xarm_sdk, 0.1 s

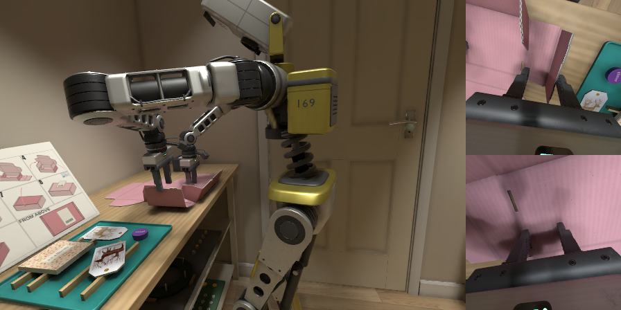R 470 -52 815, 1 0 -100, -30 95 0, 49. L 382 185 898, 3 -11 -99, -29 95 -12, 50. Base. Camera -211 703 1141, 51 -84 -20, -86 -50 -6
right.set_servo_cartesian([469.6, -52.0, 814.8, -180.0, 0.4, -162.3])
right.set_gripper_position(381)
left.set_servo_cartesian([382.3, 184.7, 898.4, -173.2, -0.3, -162.8])
left.set_gripper_position(388)
base.move(0.0, 0.0, 0.0)

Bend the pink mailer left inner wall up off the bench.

right.set_servo_cartesian([467.1, -52.7, 800.8, -180.1, -0.1, -161.9])
right.set_gripper_position(386)
left.set_servo_cartesian([395.7, 146.7, 921.4, -172.9, -0.4, -162.8])
left.set_gripper_position(386)
base.move(-0.1, 0.1, 0.0)
